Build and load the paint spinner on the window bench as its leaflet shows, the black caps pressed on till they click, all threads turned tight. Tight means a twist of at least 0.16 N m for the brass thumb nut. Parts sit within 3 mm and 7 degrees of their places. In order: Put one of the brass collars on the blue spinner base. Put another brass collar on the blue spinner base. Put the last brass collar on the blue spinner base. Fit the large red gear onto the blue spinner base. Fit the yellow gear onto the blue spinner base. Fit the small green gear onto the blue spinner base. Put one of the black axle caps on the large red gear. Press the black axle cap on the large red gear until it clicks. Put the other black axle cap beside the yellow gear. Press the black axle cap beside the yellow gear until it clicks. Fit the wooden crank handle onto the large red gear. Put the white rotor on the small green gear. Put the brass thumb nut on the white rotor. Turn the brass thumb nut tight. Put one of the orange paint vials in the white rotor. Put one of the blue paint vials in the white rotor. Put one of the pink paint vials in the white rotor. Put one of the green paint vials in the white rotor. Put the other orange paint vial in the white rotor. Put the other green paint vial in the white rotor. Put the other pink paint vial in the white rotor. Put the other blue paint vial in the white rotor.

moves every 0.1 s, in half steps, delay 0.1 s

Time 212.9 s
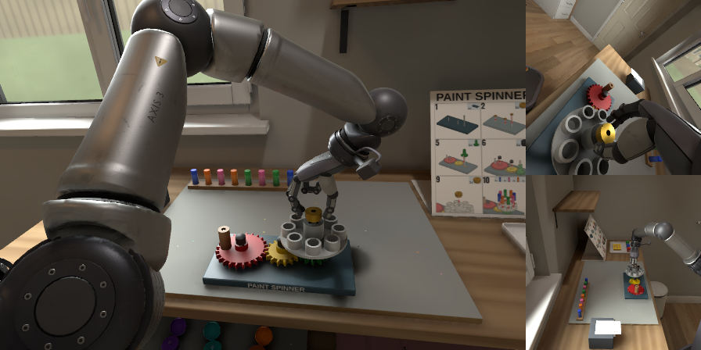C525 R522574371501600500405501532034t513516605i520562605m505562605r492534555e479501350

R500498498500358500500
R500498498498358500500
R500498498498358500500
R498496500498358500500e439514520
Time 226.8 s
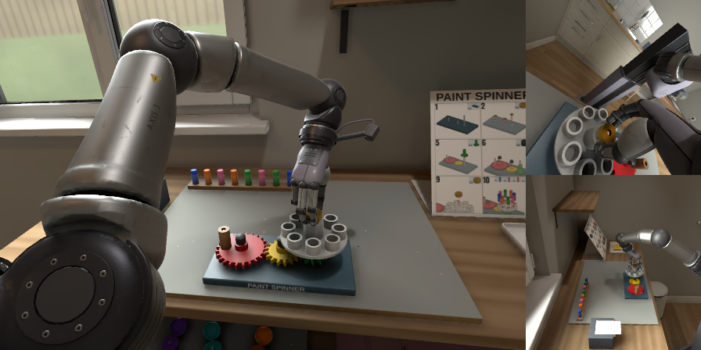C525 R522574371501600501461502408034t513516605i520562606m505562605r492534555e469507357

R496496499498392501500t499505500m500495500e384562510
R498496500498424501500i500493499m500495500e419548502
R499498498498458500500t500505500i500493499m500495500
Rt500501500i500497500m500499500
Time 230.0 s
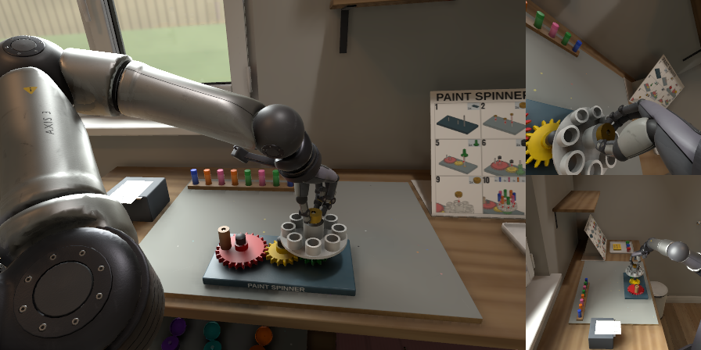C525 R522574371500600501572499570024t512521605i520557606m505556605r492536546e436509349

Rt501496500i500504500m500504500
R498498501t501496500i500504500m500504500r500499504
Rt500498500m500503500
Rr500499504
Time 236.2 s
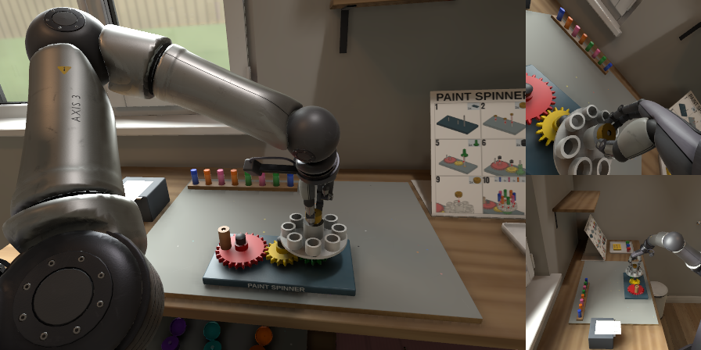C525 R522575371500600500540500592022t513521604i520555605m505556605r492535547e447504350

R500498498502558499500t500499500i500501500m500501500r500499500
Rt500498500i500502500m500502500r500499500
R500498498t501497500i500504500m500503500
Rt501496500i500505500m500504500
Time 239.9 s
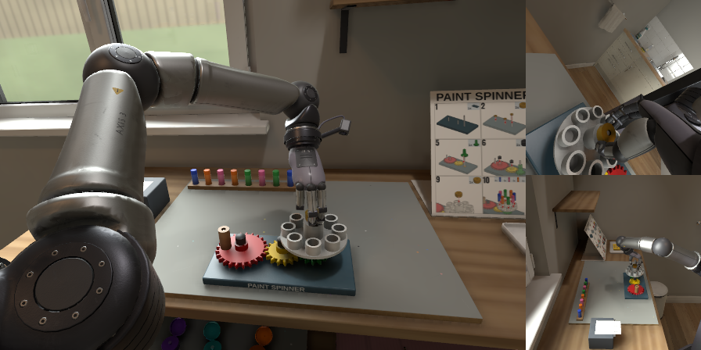C525 R522575371501600501499501400028t513519605i520559605m505559606r492534555e457512359

R500498498500480500500t500499500i500495500m500494500
Rt500505499i500498499m500498499
R499498498500504500500t501515496i499495498m500495497r500500498e501510504
R498498500500544500500t502524492i499491497m500491495e524532518
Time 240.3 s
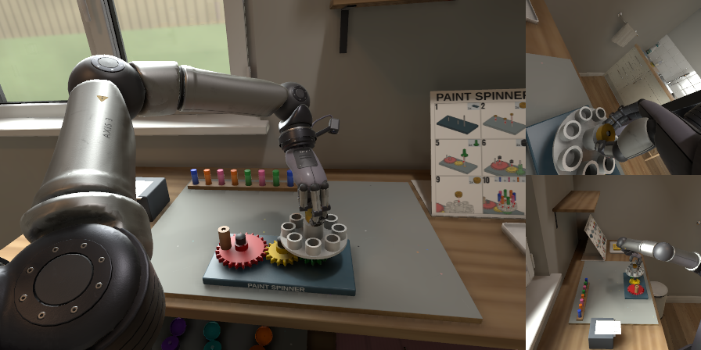C525 R522575371501600501517500401024t513520605i520556605m505556606r492534555e451516359

R498498500500590500500t501525492i499490497m500490496r500500497
R499498498502624500500t501524492i499489497m500488496e587522524
R499498498502640500500m499488495r500500498
R497498497502646500500i498489497r500500498e603470493
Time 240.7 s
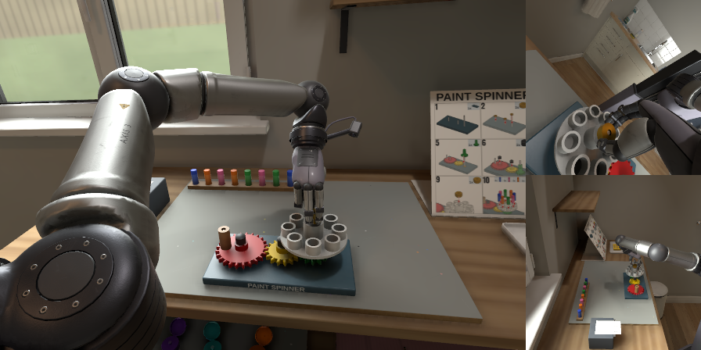C525 R522575371501600501481501402021t513522604i521555605m506557605r492534553e458520362

R496498499500648502500t503523492m499487495r500500498e605436469
R496498499500648502500e600412447
R496498499500650502500r500500498e584410437
R496498501500650502500
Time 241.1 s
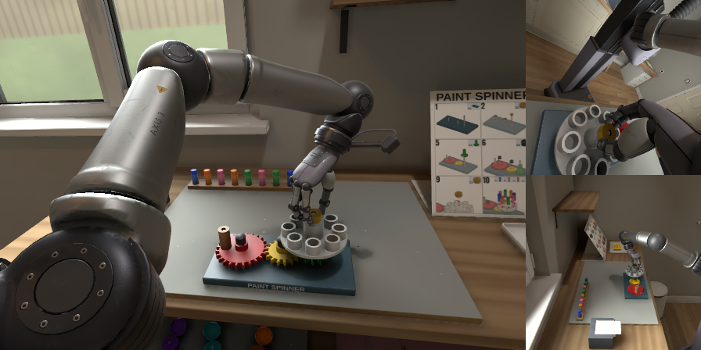C525 R522575371501600501416502445021t512522604i520555605m505556605r492534551e474513359

R496498501500650502500e521448458
R497498503500650502500r500501498
R498498501501650502500
R498498501502650500500
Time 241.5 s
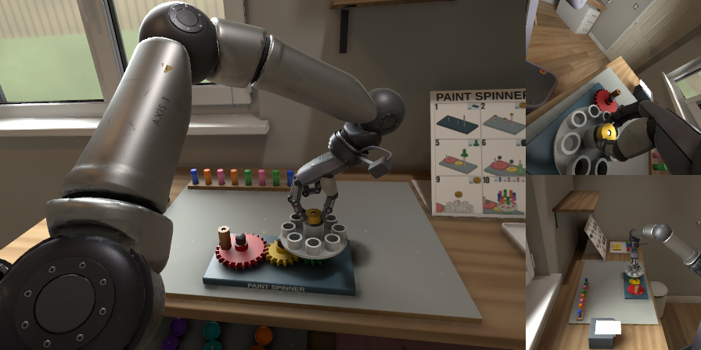C525 R522575371501600500406501533021t513522604i520555605m505556605r492534548e479503352

R500498502502650500500
R500498502500650500500t503524491m500488495r500501499
R500498502500650500500
R500498502500650500500
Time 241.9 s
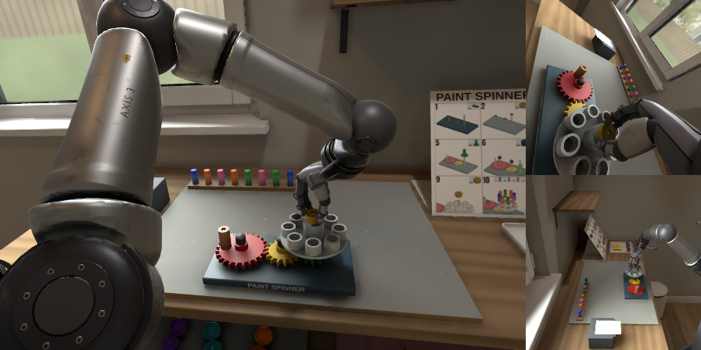C525 R522575371501600500460500592021t513522604i520555605m505556605r492535547e469499350

R500498500502642500500
R502498500502604499500
R504498499502560499500t509524491i498492497
R504498499t512524492
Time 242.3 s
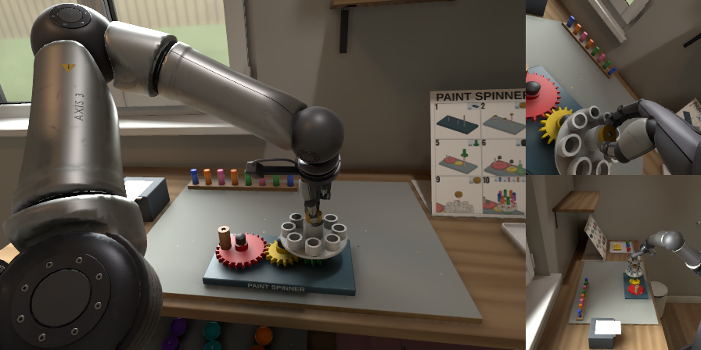C525 R521575371500600501528499596020t506522604i521552605m507557605r492536547e451502350

hold
Rt514524491m498486494
hold
Rt514525491
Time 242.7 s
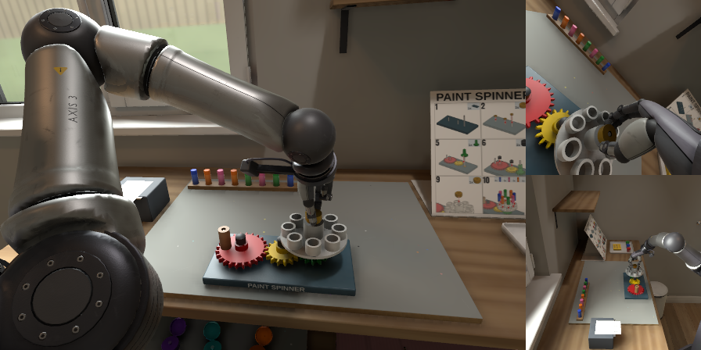C525 R521575371500600501534499594020t507522604i521553605m506557605r492536547e448503350

hold
R504498499498506500500
R504498499498528500500t514525491i497492497
R504498499498550500500
R504498499499548498500
hold
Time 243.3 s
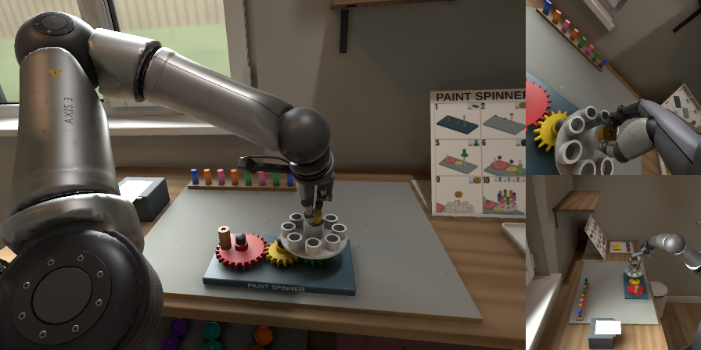C525 R521575371500600501540499591021t509522604i521553605m506557605r492536547e445504350

R507498498500516498500t515525491
Ri498489496m499488495
hold
hold
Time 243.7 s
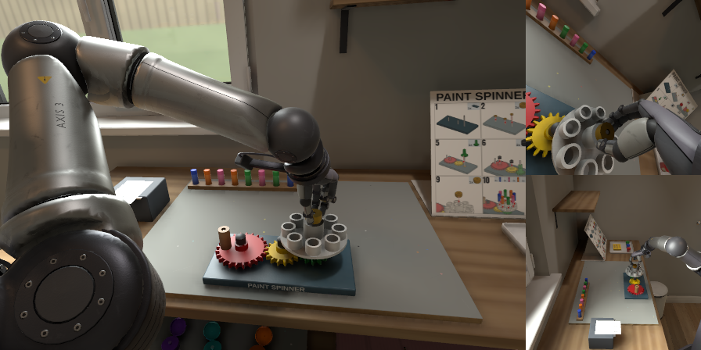C525 R522575371500600501556499583021t513521604i520555605m505554604r492536547e442505349

Rt506513497i498494499m500495499
Rt500501500i499500500m501500500
Rt500499500i500502500m500502500
Rt501498500i500503500m500503500
R496500501t501497500i500504500m500504500
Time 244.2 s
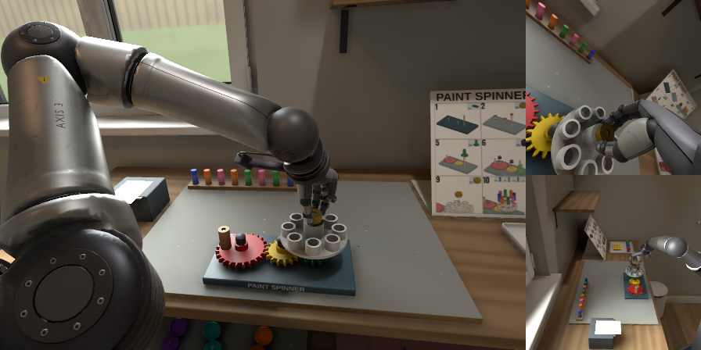C525 R522575371501600501556499583025t511519605i520557605m505555605r492536547e442506349

Rt502494500i500506500m500506500r500499502
Rm500506500r500499504
Rt501497500r500500505
Rt500500499r500499505
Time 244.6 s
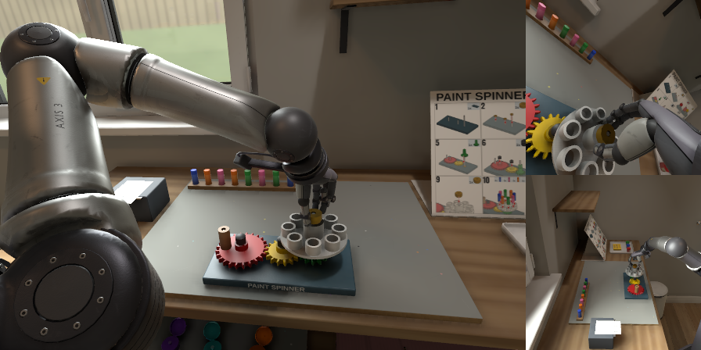C525 R522575372501600501556499583035t513514605i520562605m505561605r492535548e441506349

R499498498t500501500r500499504
Rr500499504
hold
hold
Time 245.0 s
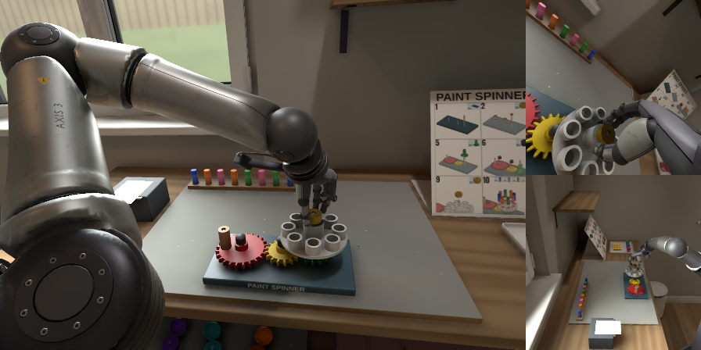C525 R522575371501600501556499583036t513514604i520563605m505563605r492534555e441506349

Re509482490
Re519458474
Re532436456
Re540426446
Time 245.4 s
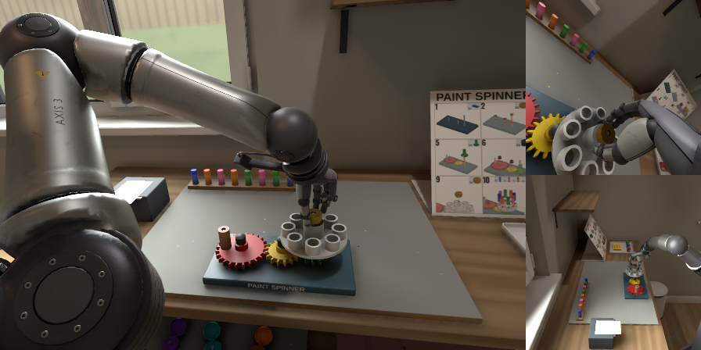C525 R522575371501600501556499583036t513514605i520563605m505563605r492534556e442504348

Re549424438
Re554428433
Re559432430
R496490501t500502500e550444434
